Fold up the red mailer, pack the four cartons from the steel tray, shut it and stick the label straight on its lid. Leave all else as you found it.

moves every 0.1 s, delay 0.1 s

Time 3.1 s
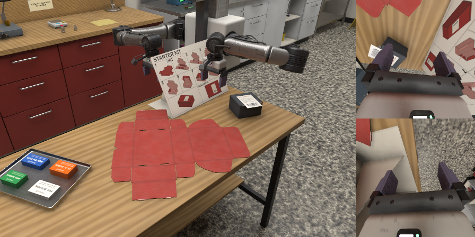C533 R468658595500600500431500572094e420624660 L538645551500600500431500572094e618612536

hold
R500499500 L500499500
R500496500e500496500 L500496500e500496500
R500492500e500492500 L500492500e500492500
R500489500e500488500 L500488500e500488500
R500486500e500485500 L500486500e500485500
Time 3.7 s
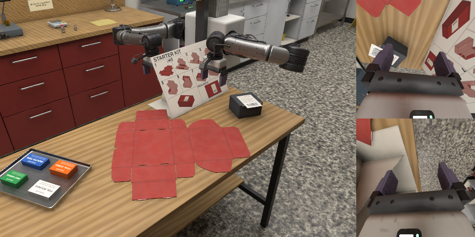C533 R468656595500600500431500572094e420622660 L538643551500600500431500572094e618610536

R500481500e500481500 L500482500e500481500
R500478500e500478500 L500478500e500478500
R500475500e500476500 L500474500e500477500
R500473500e500476500 L500473500e499476500
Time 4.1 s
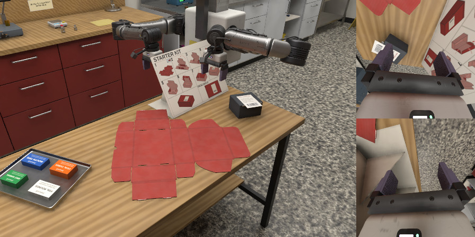C533 R468648595500600500431500572094e420615660 L538636551500600500431500572094e618603536

R500473500e500475500 L500473500e499476500
R500476500e500477500 L500476500e500477500
R500478500e500478500 L500479500e500478500
R500479500e500479500 L500479500e500478500
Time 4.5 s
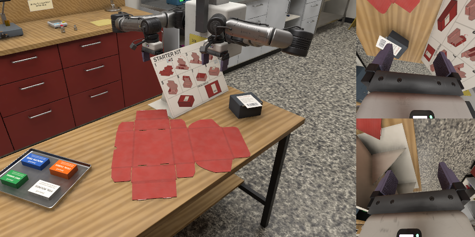C533 R468638595500600500431500572094e420605660 L538625551500600500431500572094e617593536

R500478500e500478500 L500478500e500478500
R500479500e500479500 L500479500e500479500
R500478500e500478500 L500478500e500479500
R500479500e500479500 L500479500e500479500
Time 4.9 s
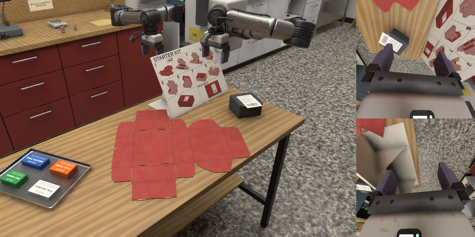C533 R468629595500600500431500572094e421596660 L538616551500600500431500572094e617584536

R500479500e500479500 L500479500e500479500
R500480500e500479500 L500480500e500479500
R500480500e500479500 L500480500e500479500
R500480500e500479500 L500480500e500479500
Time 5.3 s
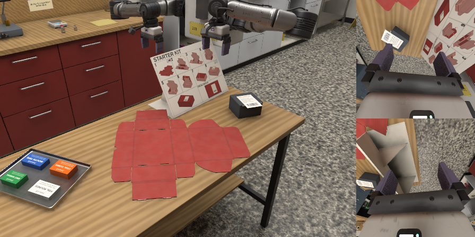C533 R468620595500600500431500572094e421587660 L538607551500600500431500572094e617576536

R500478500e500478500 L500477500e500478500
R500478500e500478500 L500477500e500478500
R500478500e500479500 L500478500e500478500
R500479500e500479500 L500480500e500479500
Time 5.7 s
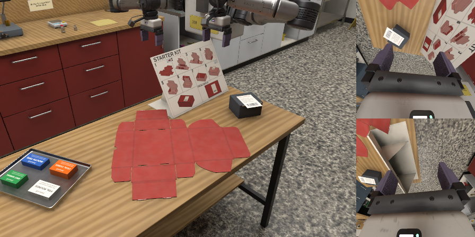C533 R468611595500600500431500572094e421578660 L539598551500600500431500572094e617567536

R500480500e500479500 L500480500e500479500
R500478500e500478500 L500479500e500479500
R500478500e500479500 L500479500e500479500
R500478500e500479500 L500478500e500479500
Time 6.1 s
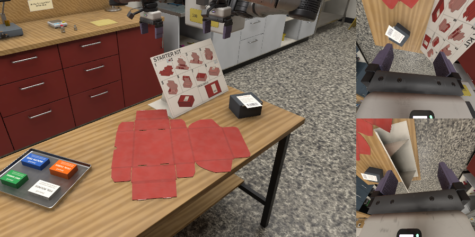C533 R468603595500600500431500572094e420569660 L538590551500600500431500572094e617558536

R500480500e500480500 L500479500e500479500
R500479500e500479500 L500478500e500479500
R500480500e500480500 L500480500e500479500
R500478500e500478500 L500479500e500479500
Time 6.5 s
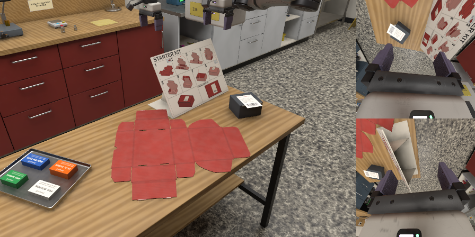C533 R468594595500600500431500572094e421561660 L539581551500600500431500572094e617549536

R500479500e500479500 L500479500e500479500
R500480500e500480500 L500480500e500479500
R500479500e500479500 L500479500e500478500
R500478500e500477500 L500478500e500478500
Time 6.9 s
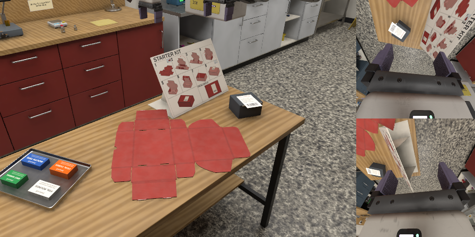C533 R468585595500600500431500572094e421552660 L538573551500600500431500572094e617541536

R500479500e500478500 L500478500e500479500
R500479500e500479500 L500479500e500479500
R500480500e500480500 L500481500e500479500
R500483500e500481500 L500483500e500480500
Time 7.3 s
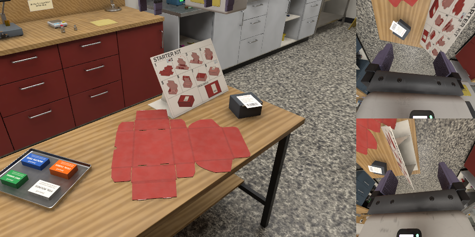C533 R468576595500600500431500572094e420543660 L539564551500600500431500572094e617532536

R500487500e500485500 L500487500e500483500
R500491500e500489500 L500491500e500488500
R500495500 L500495500
hold
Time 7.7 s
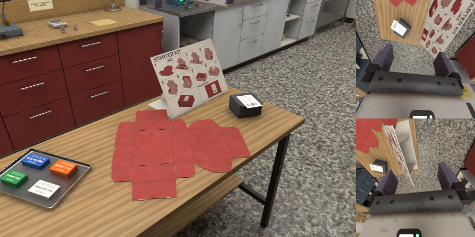C533 R468571595500600500431500572094e420537660 L538558551500600500431500572094e618525536

hold
B501500501
B506500505
B514499511
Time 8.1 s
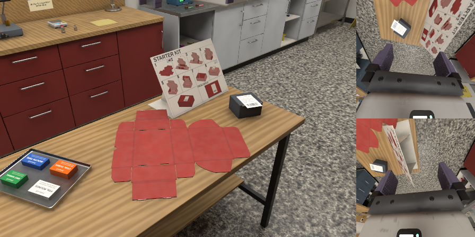C533 R468570595500600500431500572094e420536660 L539558551500600500430500572094e618525536

B523499518
B531498524
B538497530
B545496536
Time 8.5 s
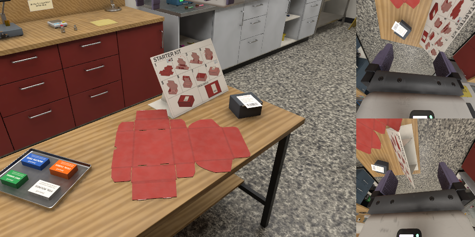C533 R465570585500600500427500569094e415536649 L538558545500600500427500569094e618525533

B551494541
B557492545
B562489548
B566486552
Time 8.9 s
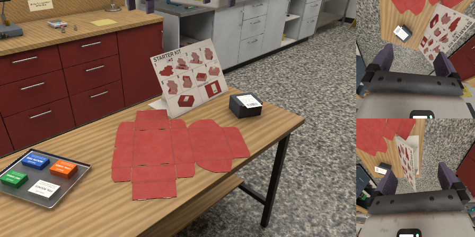C533 R459570564500600500420500560094e402536621 L536558532500600500420500560094e617525529

B569483555
B571480556
B571476557
B571474557
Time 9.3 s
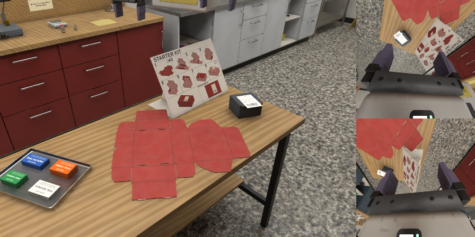C533 R452570535500600500412500547094e387536583 L533558516500600500412500547094e613525525

B569471557
B565469555
B561468553
B556468550
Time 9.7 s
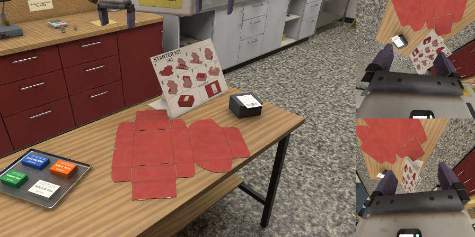C533 R445570507500600500405500532094e373536544 L528558501500600500405500532094e606525523

B551468547
B545470543
B538472538
B532475533
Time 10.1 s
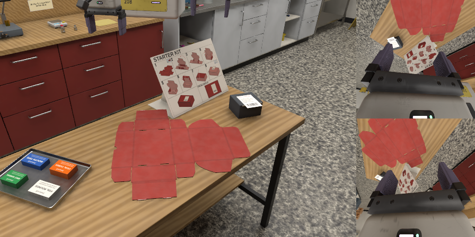C533 R441570486500600500402500519094e365536513 L524558491500600500402500519094e598525524

B526479526
B520483520
B513488514
B507494508
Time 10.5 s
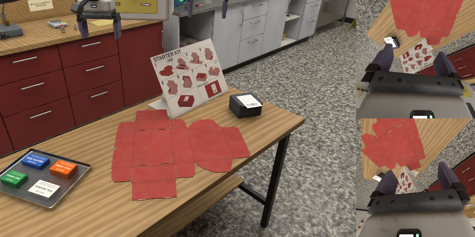C533 R439570475500600500401500511094e361536496 L521558487500600500401500511094e592525526

hold
hold
hold
hold
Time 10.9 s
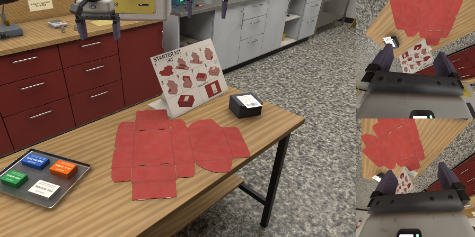C533 R439570474500600500400500510094e360536493 L521558486500600500400500510094e591525526

hold
R501515501500490500492 L494517504500500500492
R501531501500479500484 L487535508500499500484
R501542502500470500500 L483547511
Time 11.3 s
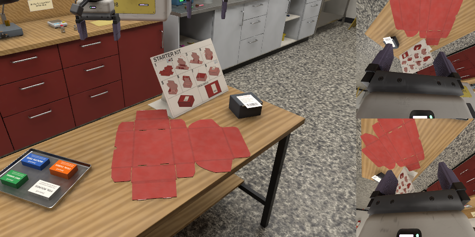C533 R439572474500600499400500505094e360537493 L520560487500600500400500510094e591525526

R501543501500466500476 L482549511500498500476
R501545501500461500500 L482551511
R501547502500456500481 L481553512500499500481e491515482
R502548502500451500500 L480555512500499501500e488516480
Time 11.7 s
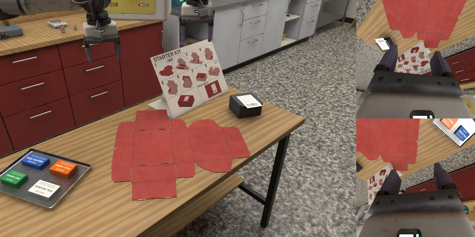C533 R440590474500600500409500459073e360548493 L513580491500600500400500507072e589531520

R502550501500447500491e502519502 L479556512500498501492e485518477
R502550501500443499500e503518502 L479557512
R501550502500441499492e504516502 L479556513499499500492
R501551502500440500500 L479557513499498500500
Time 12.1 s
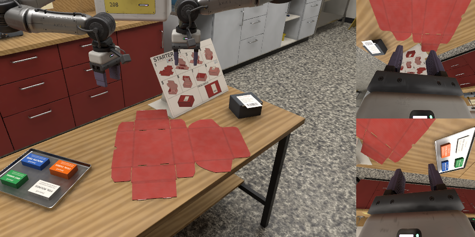C533 R440610475500600500460500408055e361557494 L505603496500600500400500505055e583539511

R501550502499440500491 L480556513500498500491
R502548502499443500500 L480556512
R501547502500447500492 L480554512500499500492e476536483
R501546502500452500500 L481552511e475537487
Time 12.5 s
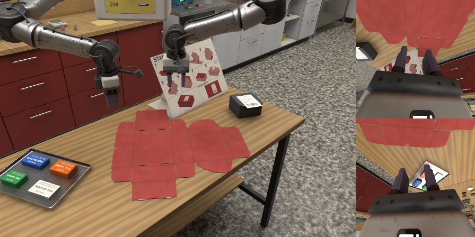C533 R441631475500600500542500409038e364564495 L496627502501600500400501503038e573553501

R501544501500457499492 L482550511500498501492e475535490
R502541502500463499500 L483547511
R501539501500467500491 L484544510500499500491
R501538501499471500500 L484542509499499500500
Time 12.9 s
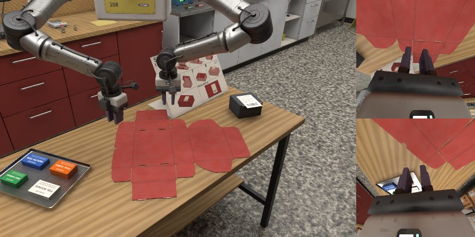C533 R441649476500600500587500450022e369571495 L489648506500600501400500501022e563568497

R501534501499476500500 L486539508
R501522501500485500500 L491525506
L497509502e494505499
hold
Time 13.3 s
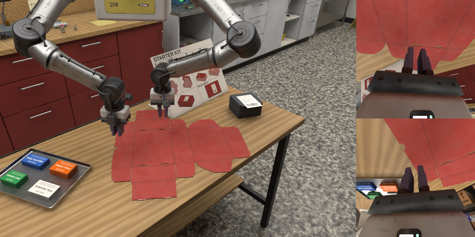C533 R442663477500600500598500482013e373577497 L483663510500600500400500500013e555580497

hold
R500525499e509512504 L500525499500499500500
R501549497e519526509 L501549497
R501558499e522533513 L501557499
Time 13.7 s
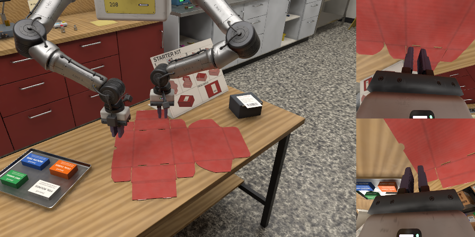C533 R442666476500600500598500483013e375579497 L483666509500600499400500500013e554581497

R501547500e518528513 L501546500
R500529500e512518509 L500529499
R500514499 L500514499
R500506499 L500506499
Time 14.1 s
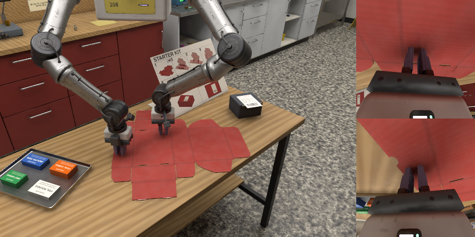C533 R442685476500600501599500483013e382590502 L483685509500600500400500500013e549590500

R500505500 L500505500
R500504501
hold
hold
R498503489 L498502489
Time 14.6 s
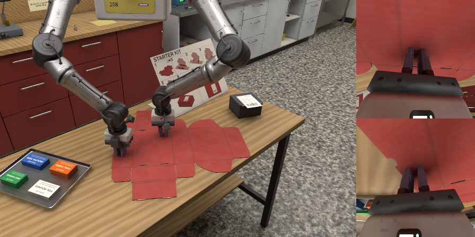C533 R442686475500600500598500483013e383591502 L483687508500600500400500500013e548591500

R495503477 L496502476500501500500
R493503468500501500500 L496502465500502500500
R492502467500502500500 L497502463500502500500e489491488
R499500500500500500500 L499500500500500500500
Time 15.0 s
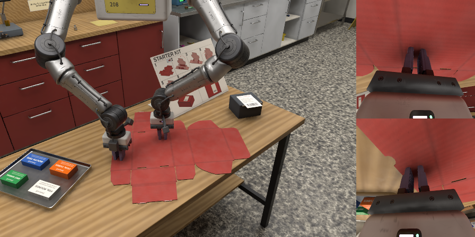C533 R441686469500600500598500482013e385591502 L482686502500600500400500501013e546590498

hold
hold
hold
hold
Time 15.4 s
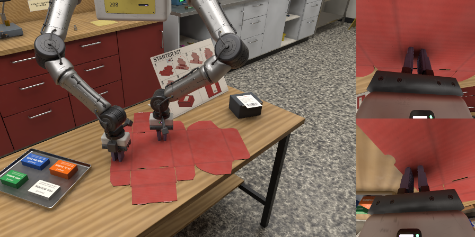C533 R441686468500600500598500482013e385591502 L482686502500600500400500501013e546590498

R501501500 L492484507
R501502500 L481470515
R500502500 L467470526499498500500e484502494
L456480535498496500500e469514496
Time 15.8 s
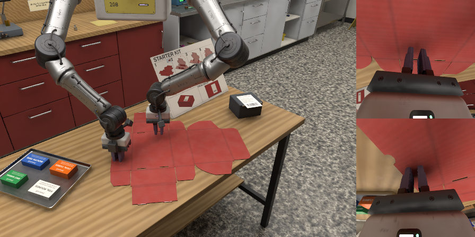C533 R441686468500600500598500482013e385591502 L477679505500600500400500501013e546589497

L446488543498495500500e456526501
L441494546497494500500e447533507
L442501546496494500500e442535512
L445507544496495500500e442533518
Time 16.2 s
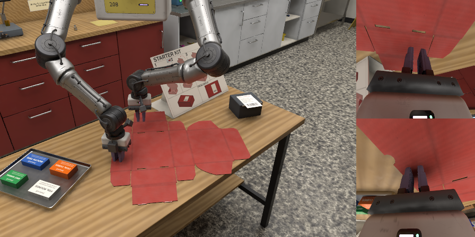C533 R441686468500600500598500482013e385591502 L455675523500600496400500493013e530598498

L452515539496497500500e447530522
L460521532497499500500e455525524
L477524516503502500500e476514515
L492521500509504501500e495503504
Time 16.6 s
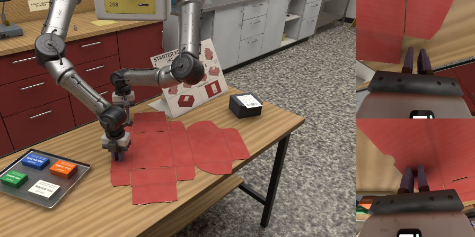C533 R441686468500600500598500482013e385591502 L437681538501600492401500489013e508610506

L501515492508503501500
L502509493
L501504493
L502502490500500499500
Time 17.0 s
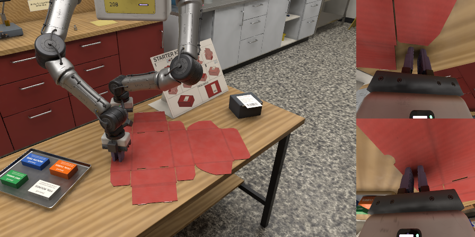C533 R441686468500600500598500482013e385591502 L436687536500600500400500493013e507611507

L502499491500500493500
L501498496501500487500
L499497498501499484500
L499497498501498484500e474497500
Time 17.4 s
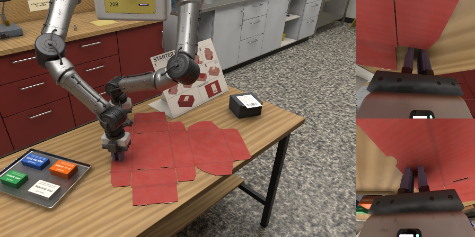C533 R441686468500600500598500482013e385591502 L437687533512599501401512493013e504610507

L499493497499496488500
L500488495495496493500
L503480489484502495500
L504473482474509494500
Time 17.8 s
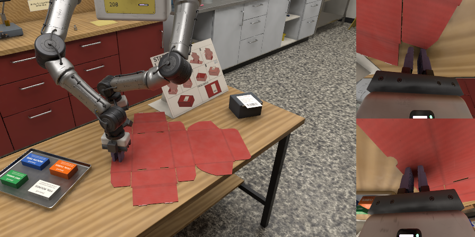C533 R441686468500600500598500482013e385591502 L437683532526596498404526487013e496609507

L504472472469512494500
L506478461469510496500e483480485
L507490454475507497500e491481485
L506500453483505498500e497485488
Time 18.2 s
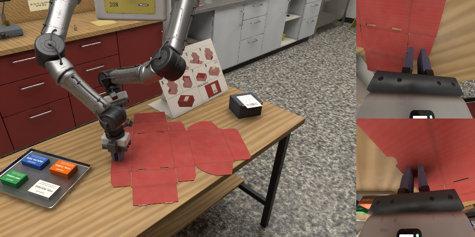C533 R441686468500600500598500482013e385591502 L439673519529585456404527490013e490602501

L505507462491502498500
L503507477
L498489504502500500500
L494469524506499501513e500493494
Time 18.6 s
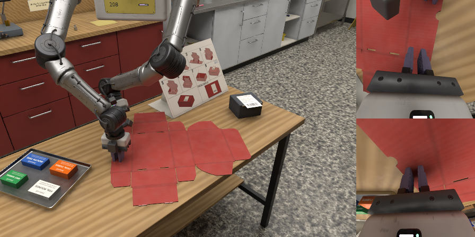C533 R441686468500600500598500482013e385591502 L440675505529579445405528489013e490599498

L494471525509498503500e503492493
L498486513510498505527
L501495505512498507500
L502497504514498508532
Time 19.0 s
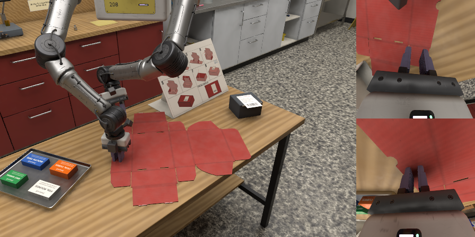C533 R441686468500600500598500482013e385591502 L438666513526586456403524491027e492596496

L502498504516497509500
L501498504516497510528
L501498503516498511500
L501498503516498511524
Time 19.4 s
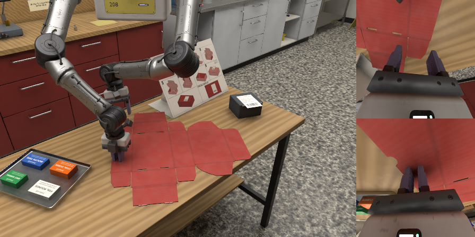C533 R441686468500600500598500482013e385591502 L439665514515596477401513491063e502596494

L501498503514498510500
L500498503512498509512e521498499
L500498502509499506500
L500498500506499504500
